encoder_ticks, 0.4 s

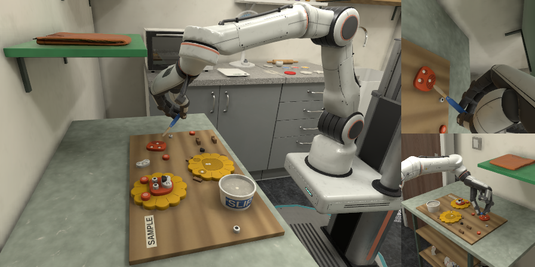R joints -19 20 82 -80 97 21, 643 6 110, -30 -48 -82, 84 -55 1, 5, tips 25 52 177, 34 80 177, 12 76 177, -15 61 79, -31 59 72. Torso joints 326. Base. Camera 664 759 391, -11 -90 -43, -99 11 4
1830,2279,2979,1140,3157,2283,5,25,52,177,34,80,177,12,76,177,-15,61,79,-31,59,72,326,0,0,2048

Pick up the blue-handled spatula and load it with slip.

1844,2229,3024,1205,3181,2431,0,20,90,159,32,67,172,7,57,167,-15,62,79,-31,59,72,326,0,0,2048
